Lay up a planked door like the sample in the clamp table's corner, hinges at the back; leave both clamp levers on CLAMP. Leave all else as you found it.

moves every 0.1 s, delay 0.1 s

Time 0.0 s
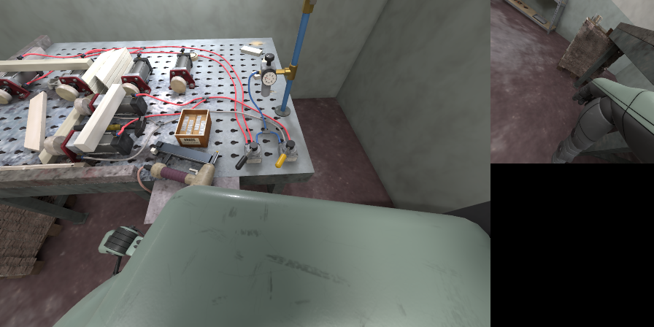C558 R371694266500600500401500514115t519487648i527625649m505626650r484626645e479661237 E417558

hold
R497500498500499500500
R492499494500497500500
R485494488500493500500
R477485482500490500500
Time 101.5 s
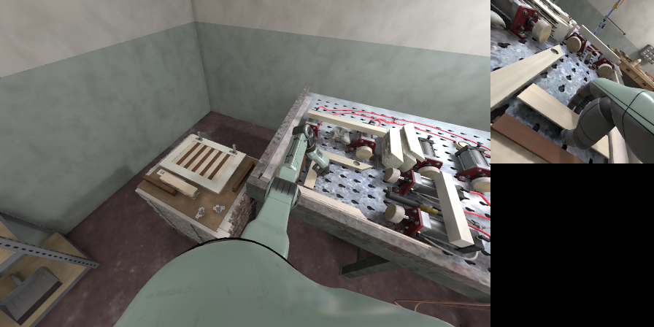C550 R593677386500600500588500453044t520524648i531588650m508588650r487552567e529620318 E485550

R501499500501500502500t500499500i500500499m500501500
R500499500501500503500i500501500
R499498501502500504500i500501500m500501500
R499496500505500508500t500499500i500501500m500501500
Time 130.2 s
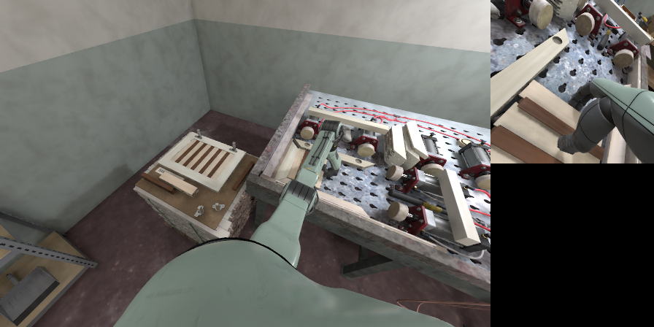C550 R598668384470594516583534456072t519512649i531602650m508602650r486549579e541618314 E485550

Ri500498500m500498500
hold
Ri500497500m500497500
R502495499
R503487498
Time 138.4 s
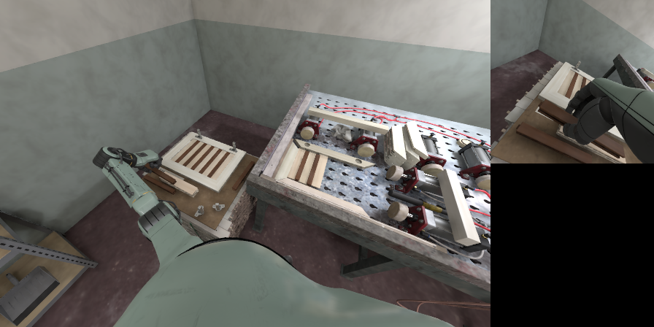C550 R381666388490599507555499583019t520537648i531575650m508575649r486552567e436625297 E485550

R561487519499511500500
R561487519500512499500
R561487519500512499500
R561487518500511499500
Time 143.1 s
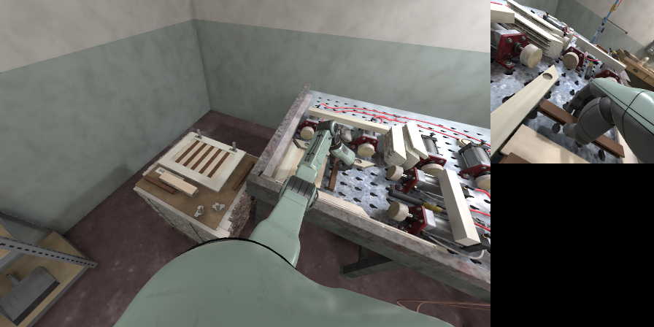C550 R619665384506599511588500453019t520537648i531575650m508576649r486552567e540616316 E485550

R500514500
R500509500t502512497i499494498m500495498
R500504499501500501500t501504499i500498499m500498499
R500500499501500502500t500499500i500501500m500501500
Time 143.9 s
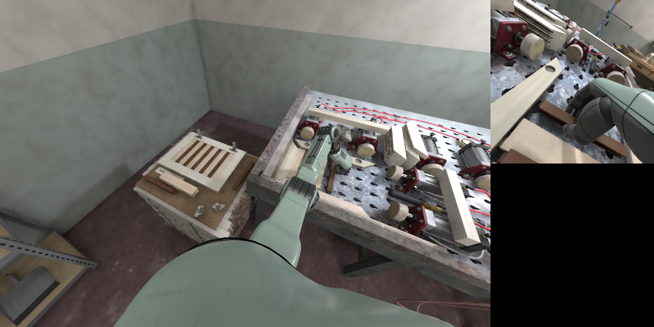C550 R618670384501599513588505453023t520535648i531577650m508577650r486552567e541616315 E485550

R494495482508500516500t500492500i500507500m500507500r500498504
R493496483508500516500t500490500i500510500m500509500r500497507
R488498489505500511500t500490500i500510500m500510500r500497508
R484500496502500505500r500499507
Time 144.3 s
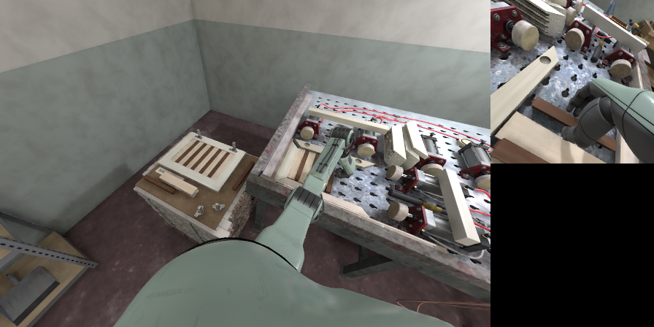C550 R614668378478594526584531455040t520527648i531586650m508586650r486549572e545623307 E485550

R482501503r500500505
R484501507r500500503
R486501506r500500502
R489501505
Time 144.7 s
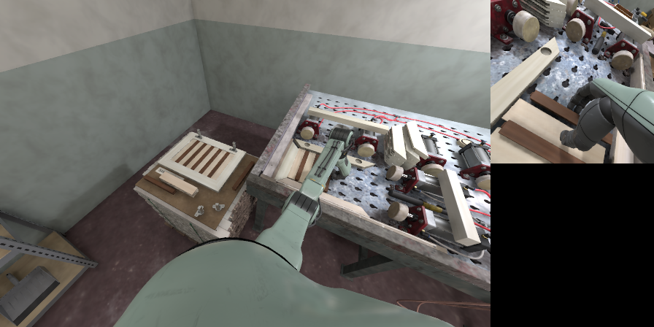C550 R606668379476593527583534456049t520522648i531590650m508591650r486549579e542625307 E485550

R492501504
R494501503
hold
hold
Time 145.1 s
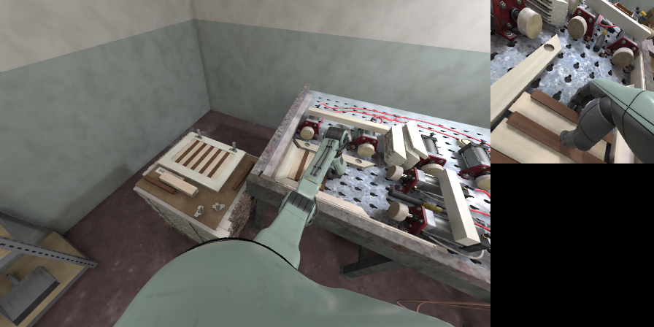C550 R603669381476593527583534456051t520522648i531592650m508592650r486549579e541625307 E485550

Rm500498500
Ri499498500
R499499501
R502494499m499497500
R503487498
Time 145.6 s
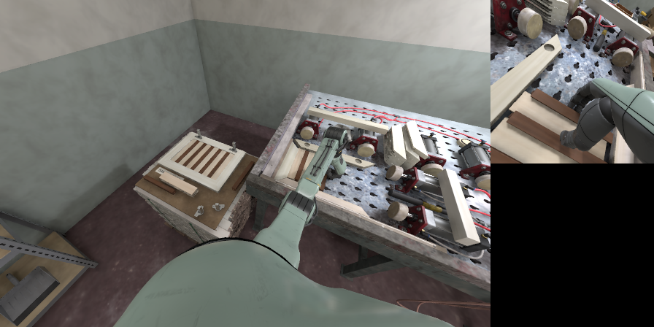C550 R603668381476593526583534456051t520522648i531592650m508592650r486549579e541625307 E485550

R496474501500498500500
R485466506500496500500t500498501i500502500m500501500
R466474513499492499500t500494501i500506500m500506500
R450488520498489498500t500493500i500507500m501508500
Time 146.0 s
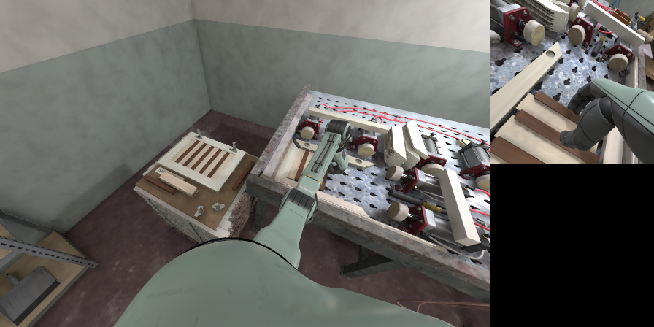C550 R599657382476594526585533460051t519521649i530591650m508591650r486549579e538624310 E485550

R442495524497487498500
R441495524498486498500
R442495523498487498500m500501500
R442496522498487498500
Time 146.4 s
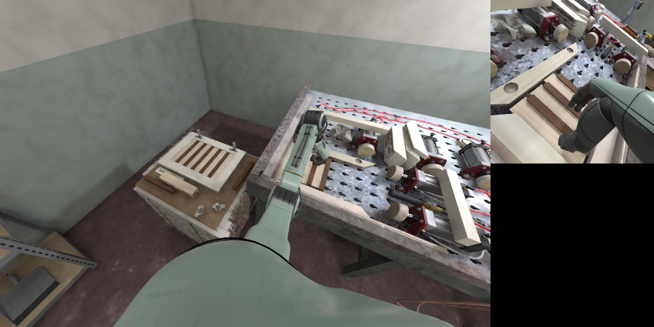C550 R574654392475595517593529476064t519515649i530597650m509598650r486549579e525627315 E485550

R441495523499487498500
R442495523499487498500
R442495522499487498500
R442495521499487498500
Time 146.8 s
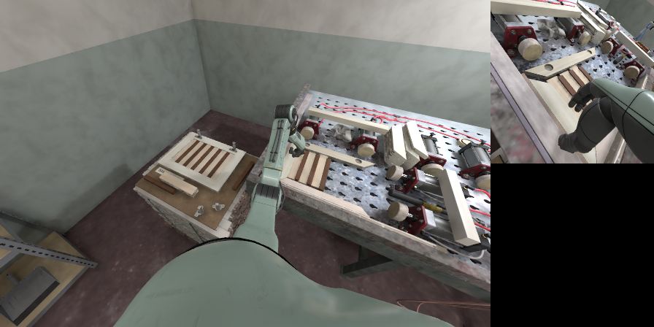C550 R548652402476597510597524495064t519514648i530597650m508598650r486549579e512627319 E485550

R441497517499487498500
R439499512500487497500
R438501507500486497500
R438502503500486498500
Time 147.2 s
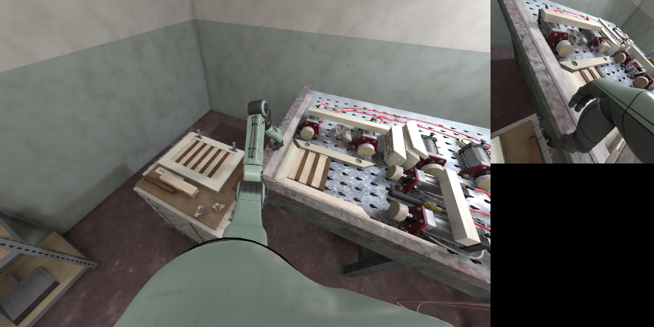C550 R521651409479598504597520514064t519514648i530597650m508598650r486549579e497627321 E485550

R439506497500487498500
R439509493500487497500
R439510491500487497500
R439511490500487498500
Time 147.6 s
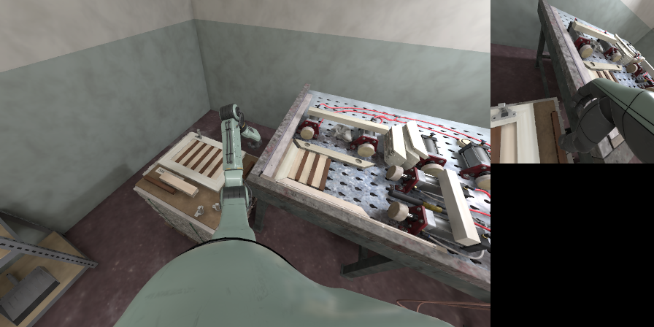C550 R494654408484599500593515534064t519514648i530597650m508598650r486549579e484632316 E485550

R440511489500487498500
R440511490500486497500
R439511489500486497500
R440511488501487498500
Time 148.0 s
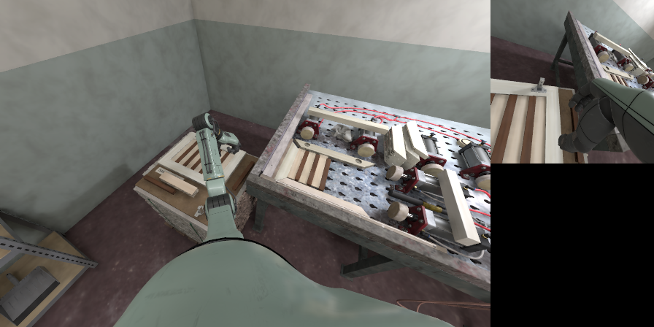C550 R467659403489599497584511553064t519514648i530597650m508598650r486549579e471635310 E485550

R441511485501487498500
R443511479501487498500
R444512474501486498500
R445511472501486498500
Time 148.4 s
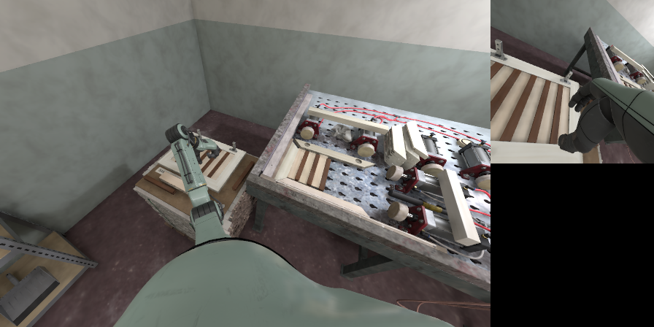C550 R444663397493600497574507567064t519514648i530597650m508598650r486549579e464637304 E485550

R446510471502487498500
R447511471502487498500
R451511473501487498500
R456510476501489499500
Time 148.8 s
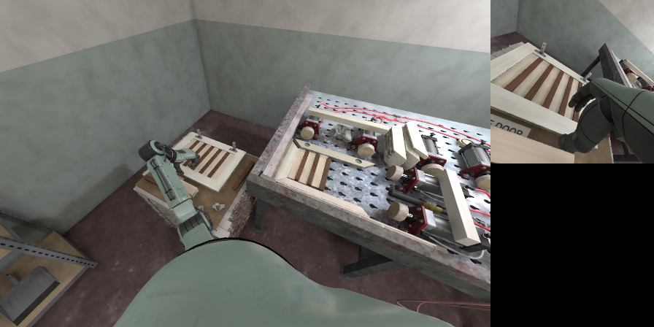C550 R417669383499600499556502583064t519514648i530597650m508598650r486549579e453641292 E485550

R468506482501492499500
R481503489501495500500
R492502496
R498501499
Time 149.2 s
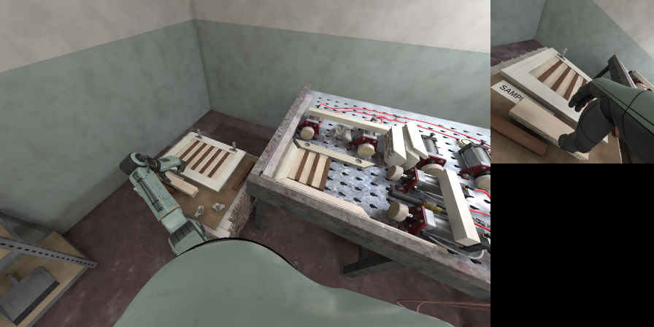C550 R405671376501600500547499588064t519514648i530597650m508598650r486549579e451642288 E485550

hold
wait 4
R501500500
hold
hold
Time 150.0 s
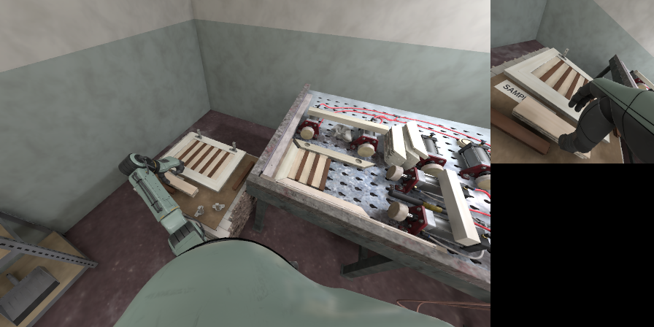C550 R405671376500600500547500588064t519514648i530597650m508598650r486549579e450642288 E485550

hold
R500505500
R500511501
R501519501
R501525501
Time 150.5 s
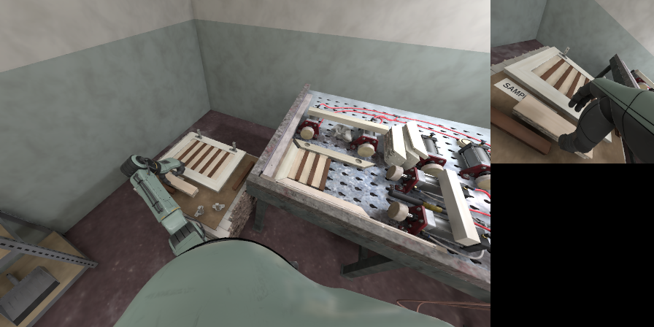C550 R405676376500600500547500588064t519514648i530597650m508598650r486549579e451643287 E485550

R500525500
R500521500t500502500i500498500m500498500
R500516500t500506500i500495500m500495500
R500512500m500495500
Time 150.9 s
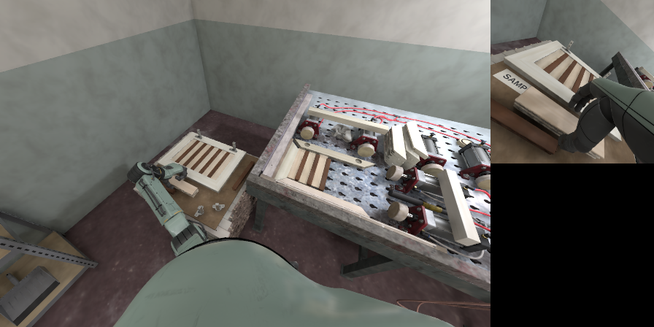C550 R405686376500600500547500588060t520517648i530595650m508596650r486549579e453644286 E485550

Rt500505500i500495500m500495500
Rt500502500i500499500m500498500
R500500500t500506499i500497499m500497499r500500498
Rt500501500i500497500m500497500r500499500
Rt500503500i500496500m500495500r500500501
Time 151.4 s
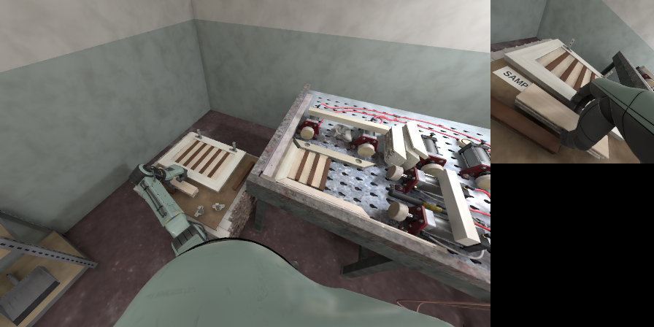C550 R405688376500600500547500588048t520523648i530590649m508591650r486549579e453644286 E485550

Rt500498500i500496500m500495500
Rt500501500i501500500m500499500
Rt500507499i500499499m500499499r500500498
Rt501513499i500497500m500497499r500500496
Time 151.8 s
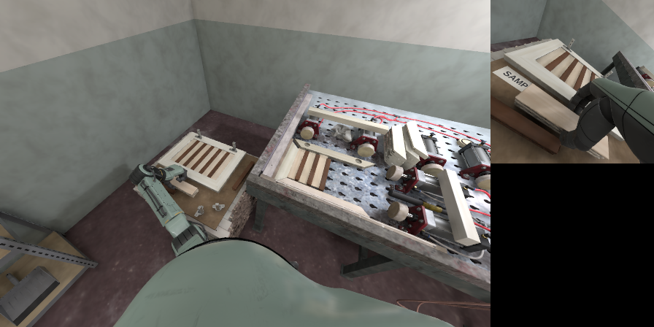C550 R405688376500600500547500588047t520522648i531588650m508588650r486549579e453644286 E485550

Rt501513498i499495499m500495498
Ri499493499m500493498r500500496
Rt500512498r500500497
Rr500500497
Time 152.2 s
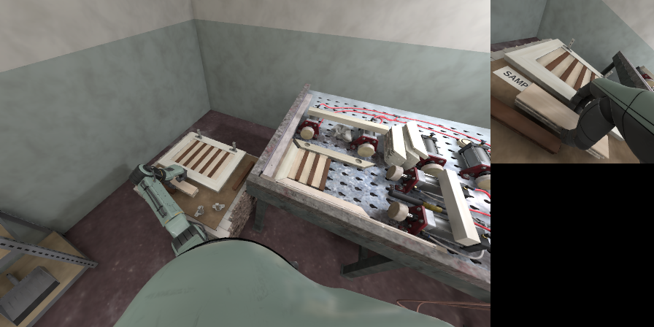C550 R405688376500600500547500588044t520525648i530588650m509588649r486549574e453645286 E485550

Rr500501497
R500498500
R501493500m499493499r500501497
R503485501
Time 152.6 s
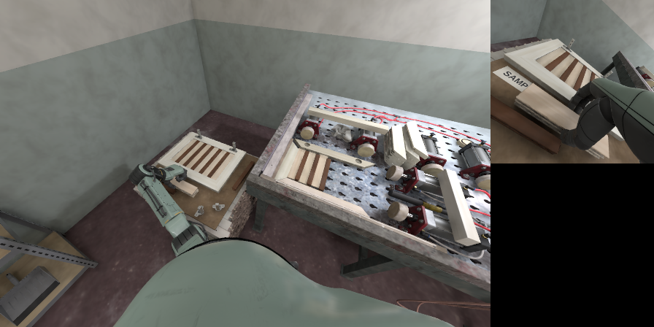C550 R405686376500600500547500588044t519524648i530588650m508588650r486550571e453644286 E485550

R511479506500502500500t501512498r500501497
R521476512500505500500
R534478520500508500500
R545481526500510499500
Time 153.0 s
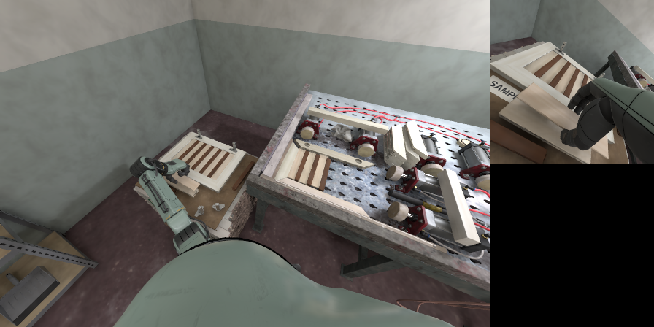C550 R414677382500600501553500585044t520524648i530588650m508588650r486551568e455643290 E485550

R549483528499511499500
R550483529500512500500
R550483529500512500500
R550482528500512499500
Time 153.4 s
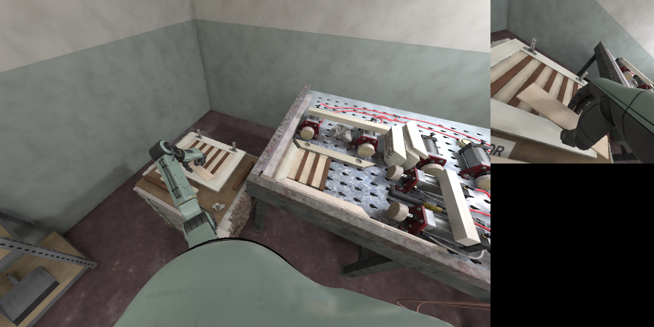C550 R437669394499600500568500574044t520524648i530588650m508588650r486551568e461640299 E485550

R551483526500512499500
R552483525500512500500
R554483521500511500500
R555482517501511499500
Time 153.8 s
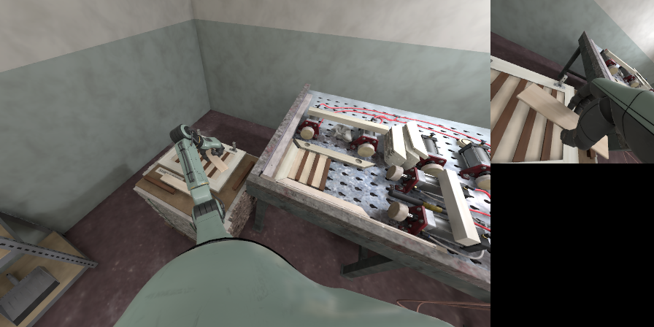C550 R460662405499600499580501560044t520524648i530588650m508588650r486551568e468635308 E485550

R556482514501511499500
R556483512500512499500
R557486510500512500500
R559489506500512500500
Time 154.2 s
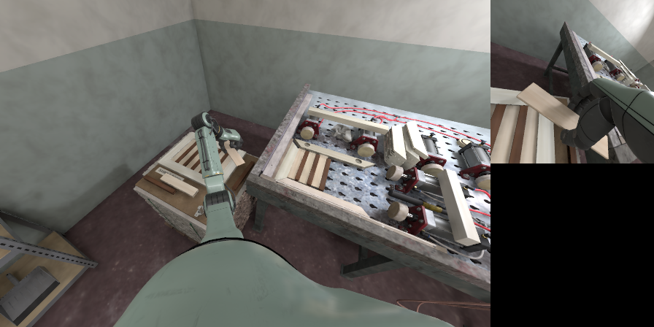C550 R482655410500600500588500547044t520524648i530588650m508588650r486551568e475632314 E485550

R560494500500512499500
R559497496500511499500
R559499494500511499500
R559499493500512499500
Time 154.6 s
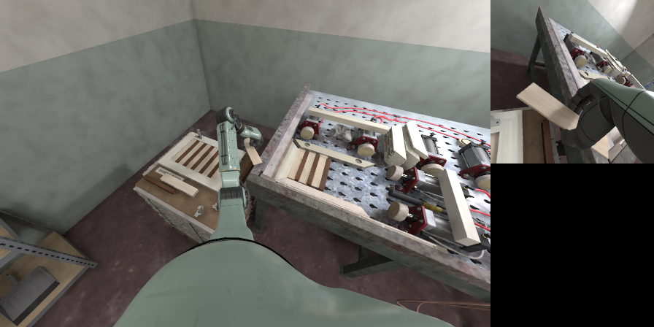C550 R512653409500600500596500528044t520524648i530588650m508588650r486551568e489630318 E485550

R560500493500512500500
R560500494500511500500
R560499494500511499500
R559499493500512499500
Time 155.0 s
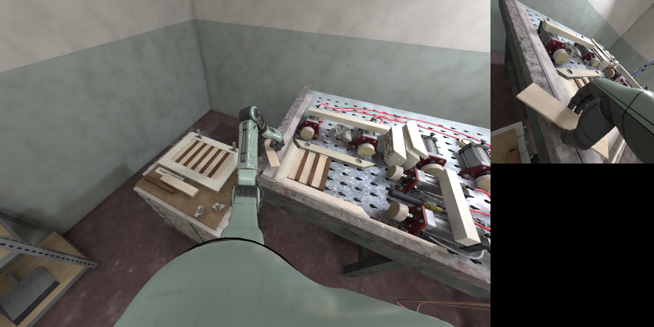C550 R539653406499600500599501511044t520524648i530588650m508588650r486551568e502628319 E485550

R559499493501512499500
R560500492501512499500
R559502488500512500500
R557503484500511500500
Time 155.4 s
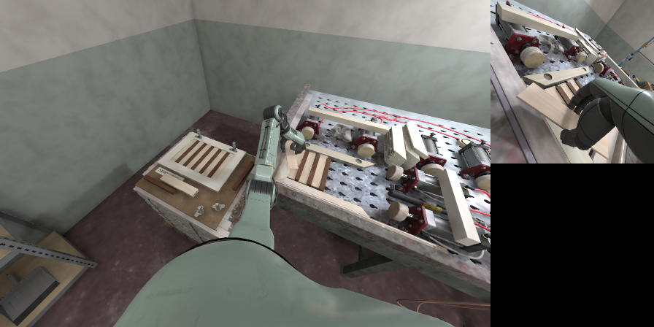C550 R566654401499600500600501492044t520524648i530588650m508588650r486551568e515624321 E485550

R555505479500511499500
R553506474500511499500t499512498i500494499r500501499
R552507472500511499500
R552508471500511499500
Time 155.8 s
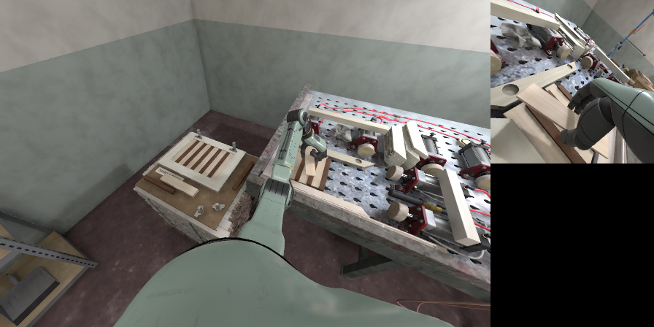C550 R590657390499600500597501475044t519524648i531588650m508588650r486552567e527622318 E485550

R553508472500511499500
R552508472500511499500
R547508473500510500500
R540507475500509500500
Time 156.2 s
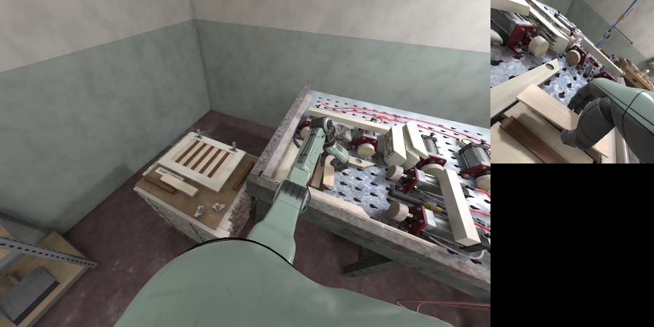C550 R612661378499600500591501460044t518524648i531588650m508588650r486552567e539619314 E485550

R528506481500507499500
R516504488500504499500t501512498m500493498
R507501494
hold
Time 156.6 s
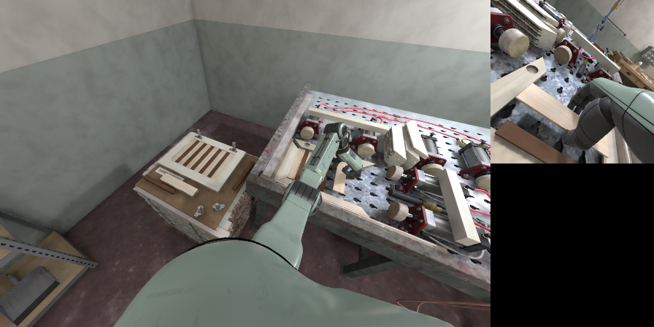C550 R621663372499600500588500453044t518524648i531588650m508588650r486552567e543617312 E485550

hold
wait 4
R499500500
Rt502512498
R499499500
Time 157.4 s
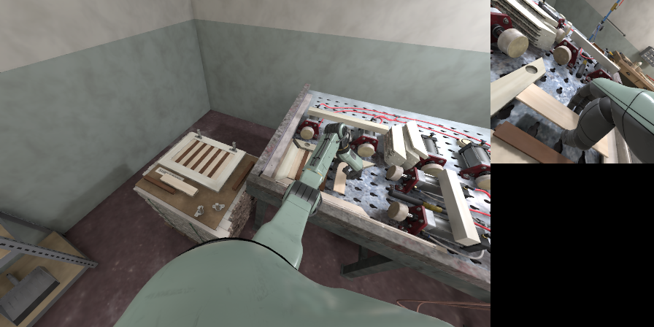C550 R621663372500600500588500453044t519524648i531588650m508588650r486552567e543618312 E485550

hold
hold
R500506500
R500512500
R500516500
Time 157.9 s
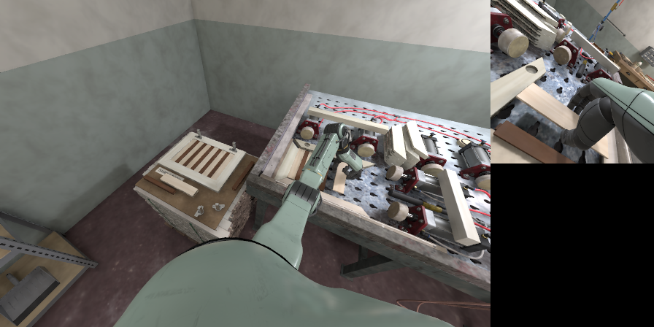C550 R621665372500600500588500453044t520524648i531588650m508588650r486552567e543618312 E485550

R500517500
R500515500
R500509500t501509499i500495500m500495499
R500503500501500501500t500503500i500498500m500498500
